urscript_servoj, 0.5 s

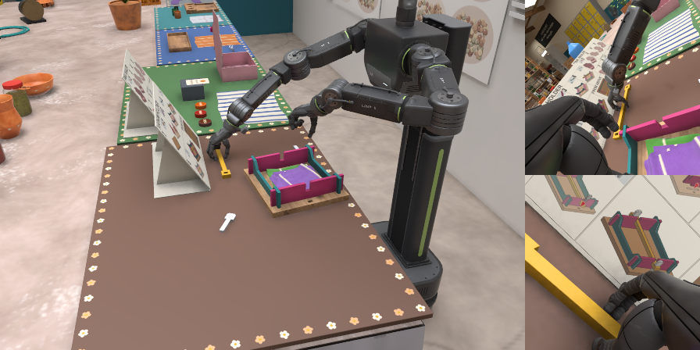R joints 73 7 -106 35 66 -36 48, 708 -94 12, 0 0 -100, 100 3 0, 29, tips 13 19 104, 20 60 105, 5 61 105, -9 34 56, -18 33 50. L joints 77 73 -78 120 95 -44 -12, 472 193 228, 10 -15 -98, -57 80 -18, 50, tips 13 -8 104, 20 -70 105, 5 -71 105, -8 -33 56, -18 -33 50. Torso joints 739. Base. Camera 872 1422 851, -18 -83 -52, -97 23 -2
servoj([1.2787, 0.1182, -1.8522, 0.6172, 1.1475, -0.6274, 0.8331]) # right
rq_move(163) # right
set_thumb([0.013, 0.019, 0.104]) # right
set_index([0.020, 0.060, 0.105]) # right
set_middle([0.005, 0.061, 0.105]) # right
set_ring([-0.009, 0.034, 0.056]) # right
set_little([-0.018, 0.033, 0.050]) # right
servoj([1.3389, 1.2756, -1.3637, 2.1009, 1.6503, -0.7740, -0.2015]) # left
rq_move(98) # left
set_thumb([0.013, -0.008, 0.104]) # left
set_index([0.020, -0.070, 0.105]) # left
set_middle([0.005, -0.071, 0.105]) # left
set_ring([-0.008, -0.033, 0.056]) # left
set_little([-0.018, -0.033, 0.050]) # left
set_torso([0.739])
set_base([0.000, 0.000, 0.0000])

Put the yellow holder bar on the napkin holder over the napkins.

servoj([1.2781, 0.1177, -1.8521, 0.6159, 1.1488, -0.6284, 0.8310]) # right
rq_move(191) # right
set_thumb([0.013, 0.023, 0.104]) # right
set_index([0.020, 0.055, 0.105]) # right
set_middle([0.005, 0.056, 0.105]) # right
servoj([1.3394, 1.2769, -1.3634, 2.1023, 1.6499, -0.7740, -0.2008]) # left
set_middle([0.005, -0.070, 0.105]) # left
set_little([-0.017, -0.033, 0.049]) # left
set_base([0.000, 0.000, -0.0001])
